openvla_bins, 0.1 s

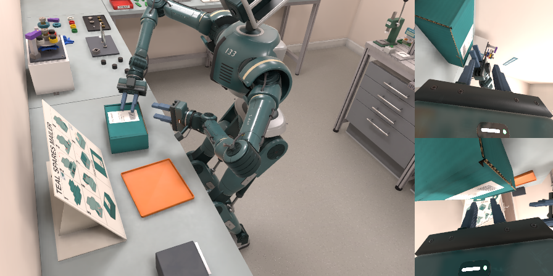R -315 -117 1368, -13 93 -36, 99 13 -1, 30. L -190 -101 1292, -92 -24 31, -3 -75 -67, 40. Base. Camera 915, 8 -76 -64

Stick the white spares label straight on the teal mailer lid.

132 131 132 128 128 128 69 128 128 128 128 128 128 93 128 128 128
